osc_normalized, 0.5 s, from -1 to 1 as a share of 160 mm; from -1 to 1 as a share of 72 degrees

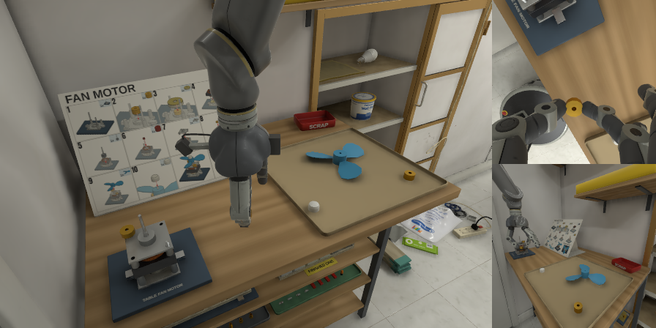R 509 312 116, 1 -1 -100, 88 -47 1, 19, tips 0 -22 175, 30 95 176, 0 20 177, -30 98 175. Base. Camera 117 463 488, 78 -32 -55, -41 -91 -5

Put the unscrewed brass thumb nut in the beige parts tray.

[-0.020, -0.615, -0.150, 0.001, -0.009, -0.282, 0.94, 0.000, 0.000, 0.000, 0.000, 0.000, 0.000, 0.000, 0.000, 0.000, 0.000, 0.000, 0.000, 0.000, 0.000, 0.000]
